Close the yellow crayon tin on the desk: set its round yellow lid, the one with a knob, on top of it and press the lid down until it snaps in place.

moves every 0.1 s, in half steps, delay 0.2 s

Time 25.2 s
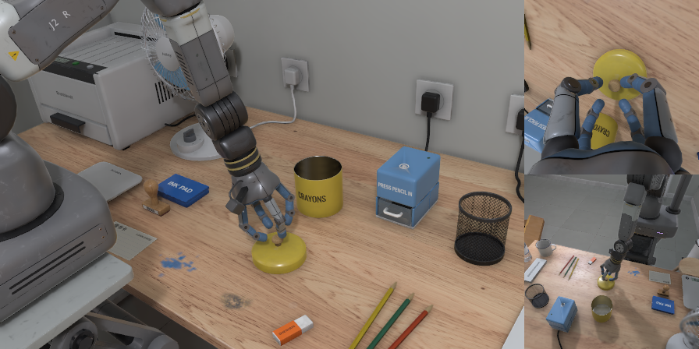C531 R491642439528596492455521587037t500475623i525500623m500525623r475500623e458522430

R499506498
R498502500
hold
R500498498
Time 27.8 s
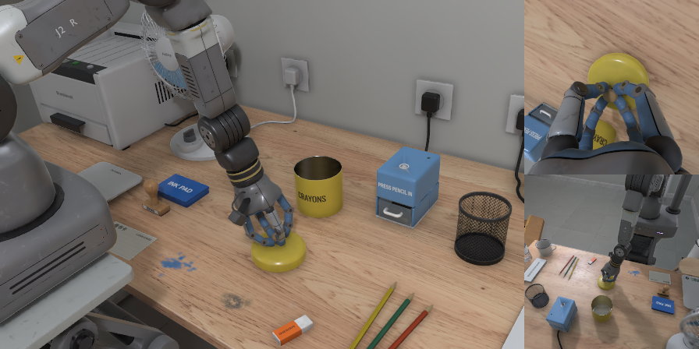C531 R492643439528596492455521587014t500485623i512500622m500513622r484500622e458524431

R509432514500494500500
R515430522500494500500i486499493m499487494r516499492
R520432529500494500500i486499493m499487494r516499492
R524438539500494500500i486498493m499487494r516499492
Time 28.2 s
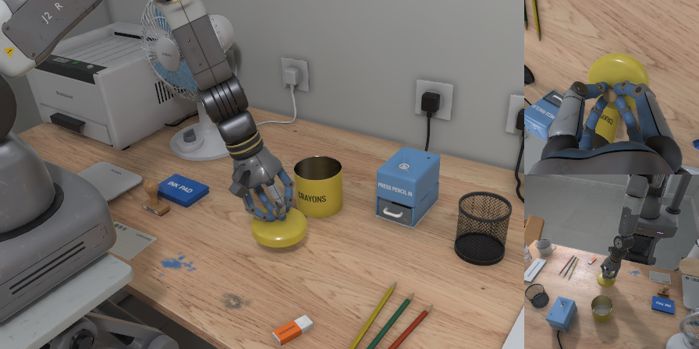C531 R494630442528596493452521585014t500485623i512500622m500513622r484500622e454514428

R528446546500492500500i486498493m499487494r516498492
R531454553502492500500i486498493m499487494r516498492
R532462555502494500500i487498493m499487494r516498492
R534472557500494500500i487498492m499487493r516498491
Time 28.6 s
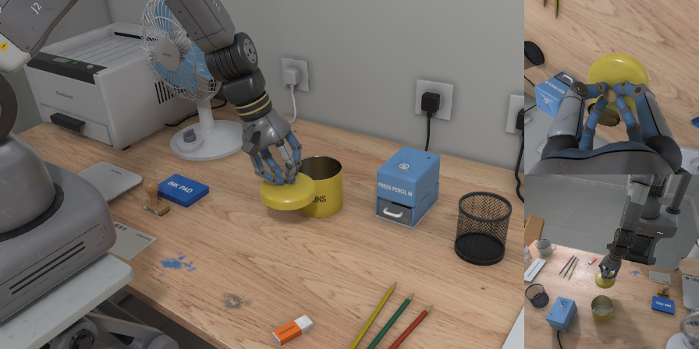C531 R500618453529596494447521582014t500485623i512500622m500513622r484500622e451510428

R537482562500492498500i486498492m499487493r516498491
R537496562500492498500i487498492m499487493r516498491
R538504558500494500500i487498493m499488494r516498492
R532512549500496500500t500511495i489498494m499490495r514498493
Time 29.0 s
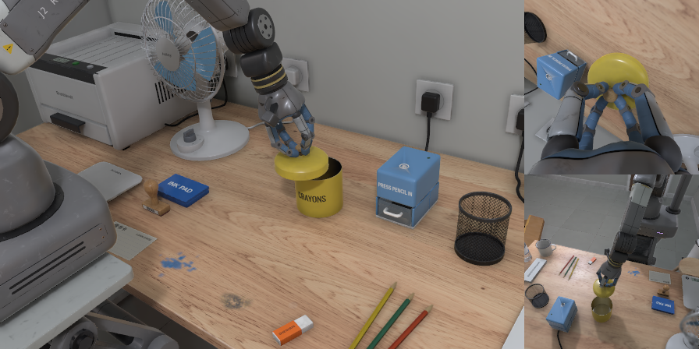C531 R508615466529596496443521579014t500485623i512500622m500513622r484500622e452516433

R524514539t500509496i492498496m499493497r512498495
R515512524502498499500t500510495i492498496m499493496r512498494
R509508513i492498496m499493496r512498494
R505504505i491498496m499493497r512498494
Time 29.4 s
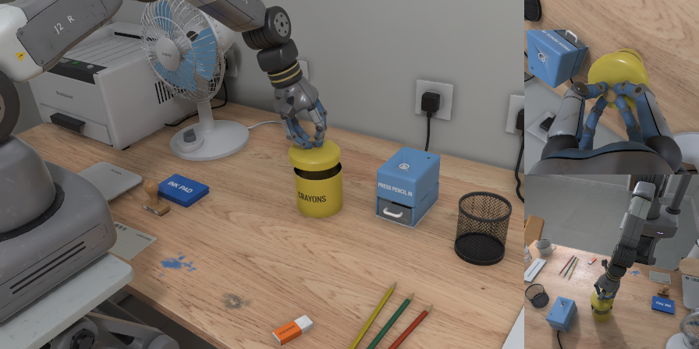C531 R513618475529596496441521578014t500485623i512500622m500513622r484500623e454527437

R501500502i492498496m499493497r512498494
Ri492497496m499493497r512498494
R500498498i492497496m499493497r512498494
Ri492497496m498493497r512497494
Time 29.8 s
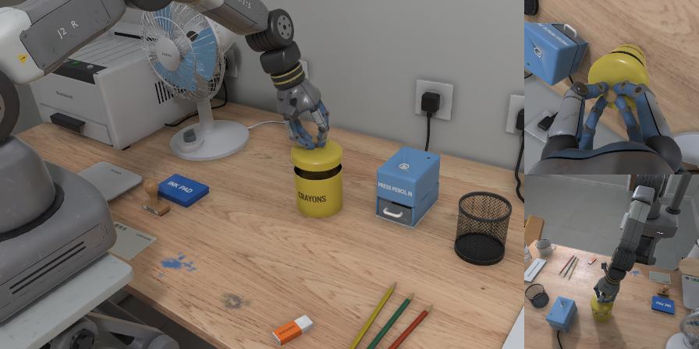C531 R514619476529596497441521578015t500485623i512500622m500513622r484500623e455529438

Ri492497496m498493497r512497494
Ri492497496m498493497r512497494
R499500496i492497496m498493497r513497494
R499504496499500498500i492497496m498493497r513497494
R499510496499500494500i492497496m498493497r513497494
R497514497499500494500i492497496m498493497r513497494
R497512497i492497496m498493497r513497494
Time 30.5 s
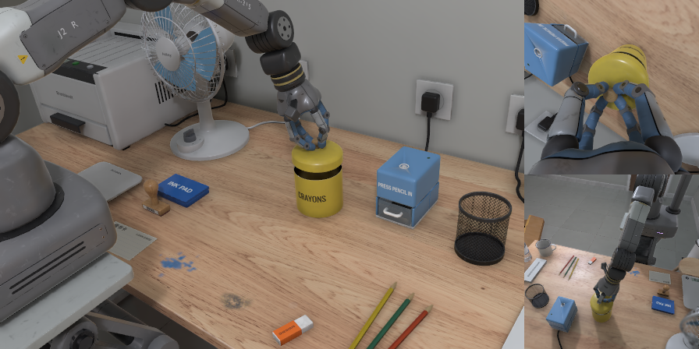C531 R514620476531595496441522578015t500485623i512500622m500513622r484500623e455529438

R499508498i492497496m498493497r513497493
R500506498i492497496m498494497r513497493
R500508498i492497496m498494497r513497493
R500510498i492497496m498494497r513497493
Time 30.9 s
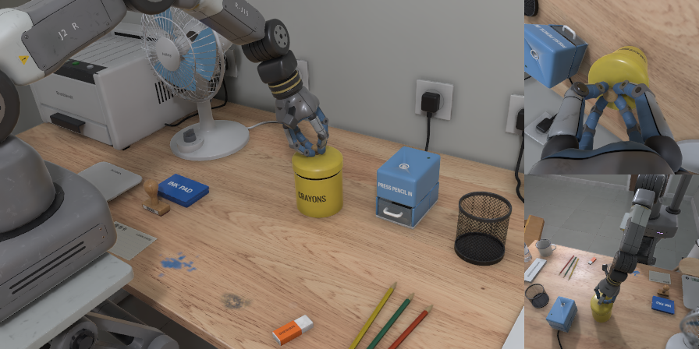C531 R514623476533594496442523578015t500485623i512500622m500513622r484500623e455530439

R499510498t500511495i492497497m498494498r513497494
R499510498i492497497m498494498r513497494
R499508498i492497496m498494497r513497493
R500504498i492497496m498494497r513497493
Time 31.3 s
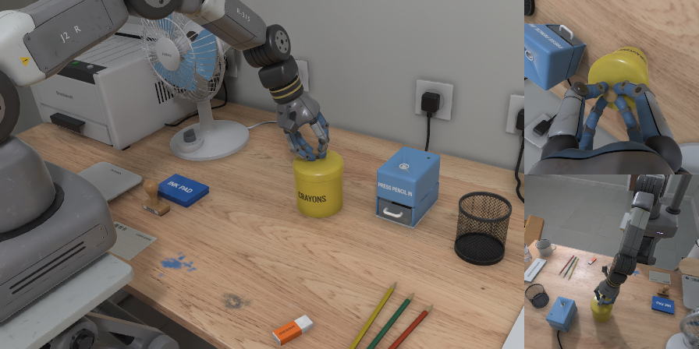C531 R514626476533594496442523578015t500485623i512500623m500513622r484500623e455532439

Ri492497496m498494497r513497493
Rt500511494i492497496m498494497r513497493
Ri492497496m498494497r513497493
Ri492497496m498494498r513497494
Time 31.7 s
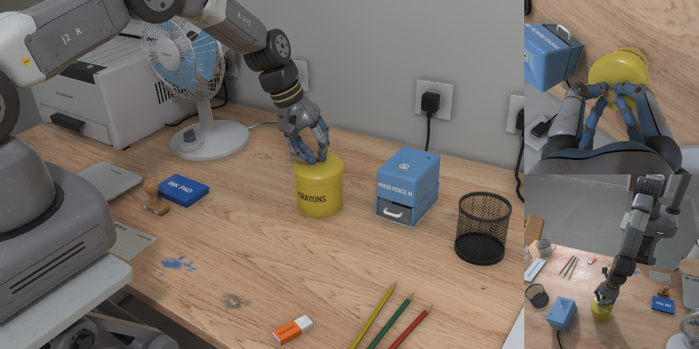C531 R514627476533594496442523578015t500486623i512500623m500514622r484500622e455533439

R499502498i492497496m498494497r513497493
R499506498i492497496m498494497r513497493
R499508498i492497496m498494497r513497493
R499508498t500510495i491497496m498493498r514497493
R499510496500500500500t500511494i490497495m498491497r515497492
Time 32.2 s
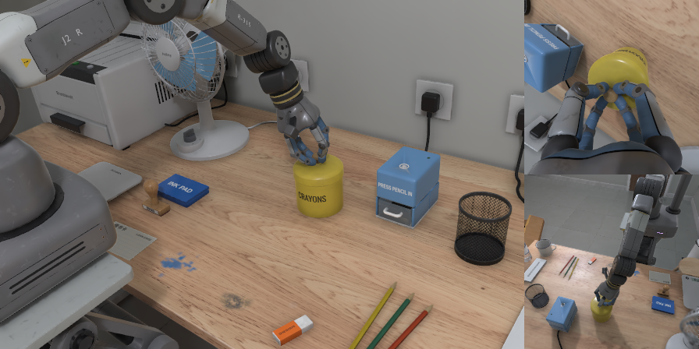C531 R514628476533594496442523578015t500486623i512500622m500514622r484500622e455534439

R501514496t500512493i488497494m498489496r517497491
R501516496i487496494m498489495r518497490
R501518496i488496494m498489495r518497490
Rt500512494i485500492m500486493r516500492
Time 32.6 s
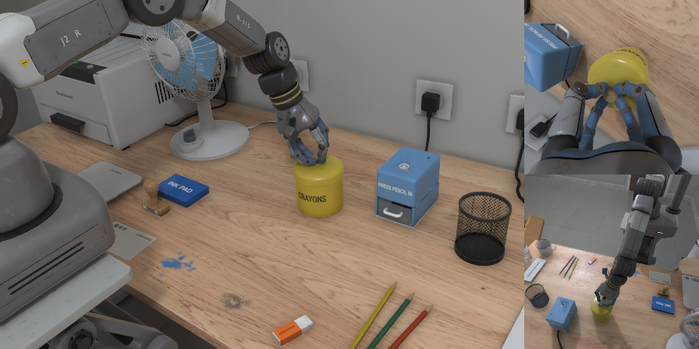C531 R514628476533594497442523578014t500485623i512500622m500513622r484500622e455534439

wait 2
R501510496t500506497i493500497m500493497r508500497
R501504496t500501500i500500501m500500501r501500500
R501500496t500498500i502500500m500502500r498500500
R501498496t500496500i505500500m500504500r496500500
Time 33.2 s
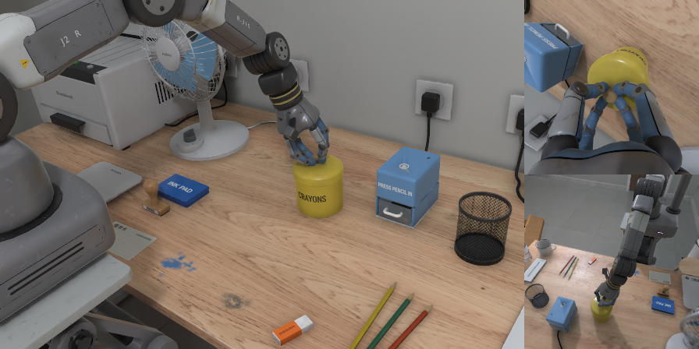C531 R514628476533594496442523578015t500485623i511500622m500513621r483500623e455534439

R501498496t500489500i513500501m500512501r490500500
R499496496t500476500i529500501m500528501r476500500
R499492496t500476500i538500500m500537500r477500500
R499492498t500484500i538500498m500537499
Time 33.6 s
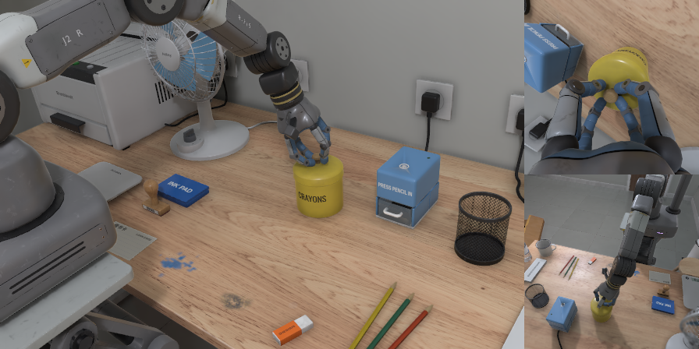C531 R514627476533594496442523578034t500473624i520500621m500521621r474500623e455534439

R499490498i526500498m500525499
R498480500i503500501m500502501r497500500
R497468497i492500502m500492502
R492460498i489500502m500490501
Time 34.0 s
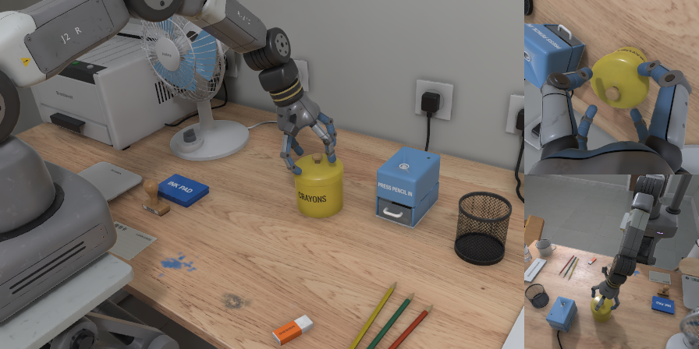C531 R514625476533594496442523578083t500457624i554500621m500554621r457500623e455532439

R485450501m500493501
R479442501
R473442500
R471444499
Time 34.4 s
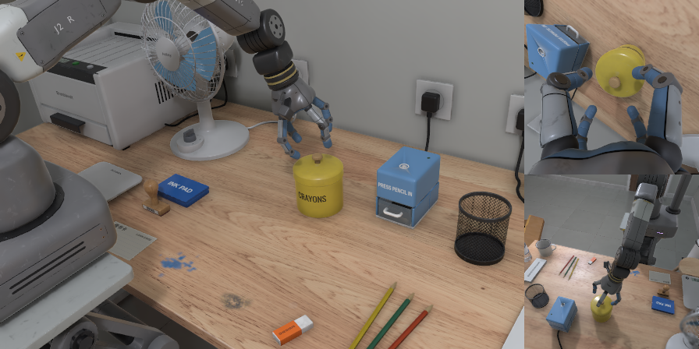C531 R511615476533594496442523578073t500457624i544500623m500544623r457500623e452523438

R477454501
R483466502
R490480500
hold
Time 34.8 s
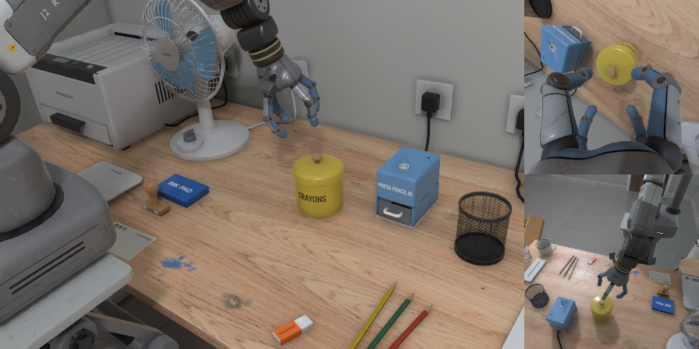C531 R506605477533594496442523578072t500457624i543500623m500543623r457500623e448515436

hold
hold
hold
hold
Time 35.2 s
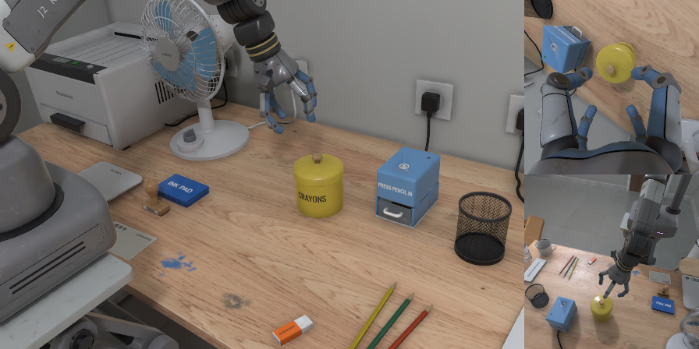C531 R505605477533594496442523578072t500457624i543500623m500543623r457500623e447514436

hold
hold
hold
hold
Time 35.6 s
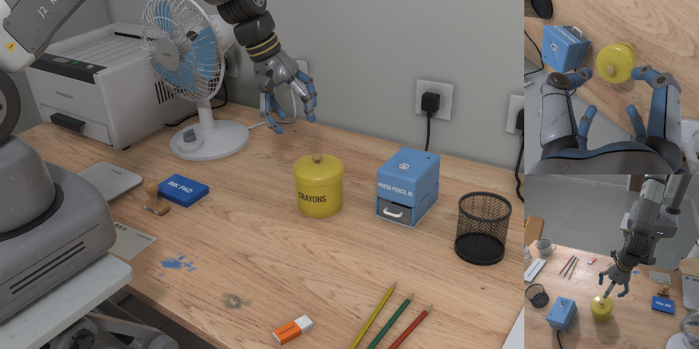C531 R505605477533594496442523578072t500457624i543500623m500543623r457500623e447514436

hold
hold
hold
hold
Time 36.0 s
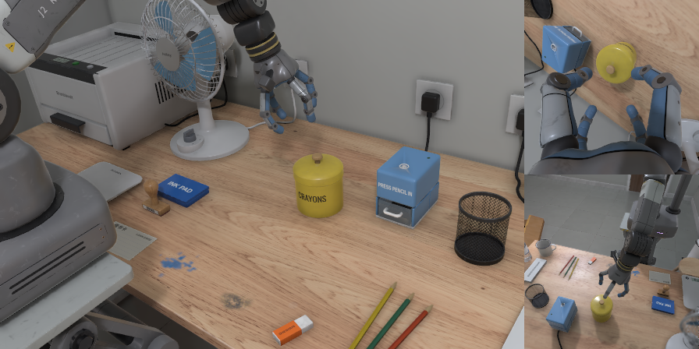C531 R505605477533594496442523578072t500457624i543500623m500543623r457500623e447514436

done
